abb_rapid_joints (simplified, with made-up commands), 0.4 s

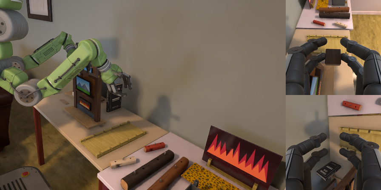R joints 43 -25 66 96 159 121 -72, 469 -439 337, 66 -14 -73, -74 -1 -67, 24, tips 18 -20 146, 18 20 147, -18 20 147, -18 -20 147. L joints -20 -18 70 76 88 -118 81, 437 -131 359, 6 -81 -58, -100 -3 -5, 25, tips 19 20 146, 18 -20 146, -18 -22 147, -18 22 147. Torso joints 642. Base. Camera -99 -1047 627, 71 61 -35, 68 -72 11
T_ROB_R: MoveAbsJ [42.8,-24.8,66.1,95.8,158.9,121.1,-71.9], v10, fine, tool0;
T_ROB_R: g_MoveTo 24.2;
T_ROB_R: Set_thumb [18.5,-20.0,146.5];
T_ROB_R: Set_index [18.4,20.1,146.7];
T_ROB_R: Set_middle [-18.4,20.2,146.6];
T_ROB_R: Set_ring [-18.4,-20.1,146.9];
T_ROB_L: MoveAbsJ [-20.0,-18.0,70.2,76.3,88.3,-118.2,80.6], v10, fine, tool0;
T_ROB_L: g_MoveTo 24.5;
T_ROB_L: Set_thumb [18.8,20.3,146.2];
T_ROB_L: Set_index [18.4,-20.2,146.4];
T_ROB_L: Set_middle [-18.4,-22.5,147.0];
T_ROB_L: Set_ring [-18.4,22.2,146.9];
Set_torso [641.7];
Set_base [0.0,0.0,0.0];

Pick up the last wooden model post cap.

T_ROB_R: MoveAbsJ [42.9,-24.9,66.1,95.8,159.0,121.2,-72.0], v10, fine, tool0;
T_ROB_R: Set_thumb [18.5,-20.1,146.4];
T_ROB_R: Set_index [18.4,20.0,146.7];
T_ROB_R: Set_middle [-18.4,19.8,146.5];
T_ROB_R: Set_ring [-18.4,-20.3,146.9];
T_ROB_L: MoveAbsJ [-17.4,1.9,66.8,57.1,92.1,-120.1,79.5], v200, fine, tool0;
T_ROB_L: g_MoveTo 25.0;
T_ROB_L: Set_thumb [18.8,20.5,146.2];
T_ROB_L: Set_index [18.4,-20.5,146.5];
T_ROB_L: Set_middle [-18.4,-4.4,141.0];
T_ROB_L: Set_ring [-18.4,4.2,140.9];
Set_base [0.0,-0.2,0.0];
